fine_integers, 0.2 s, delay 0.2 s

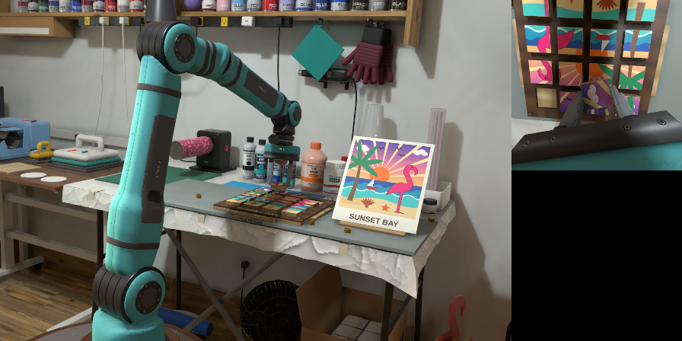R 635 139 83, -15 -13 -98, -66 75 0, 47. Camera -438 -1140 440, 59 78 -19, 80 -60 5
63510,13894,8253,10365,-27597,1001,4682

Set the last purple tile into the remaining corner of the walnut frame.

69271,7075,8116,21446,-20799,2207,3784
